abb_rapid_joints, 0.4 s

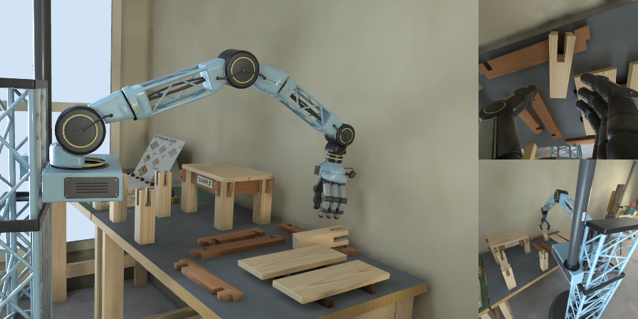R joints -2 62 7 60 -4 65 98, 899 91 161, -12 4 -99, -2 -100 -4, 77, tips 0 -51 176, 30 49 178, 0 49 178, -30 49 178. Torso joints 637. Base. Camera 106 -1370 565, 30 94 -15, 95 -29 5
MoveAbsJ [-1.7,61.6,7.2,59.8,-3.5,65.4,98.4], vmax, fine, tool0;
g_MoveTo 76.5;
Set_thumb [0.0,-50.8,175.8];
Set_index [30.3,49.0,178.3];
Set_middle [0.0,49.1,178.2];
Set_ring [-30.3,48.9,178.3];
Set_torso [637.1];
Set_base [0.0,0.0,0.0];

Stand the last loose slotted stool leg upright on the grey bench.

MoveAbsJ [-2.1,65.8,6.6,59.3,-3.3,61.6,98.1], vmax, fine, tool0;
g_MoveTo 64.7;
Set_thumb [0.0,-44.3,175.3];
Set_index [30.3,44.7,178.4];
Set_middle [0.0,44.7,178.4];
Set_ring [-30.3,44.5,178.4];
Set_base [0.1,0.0,0.0];
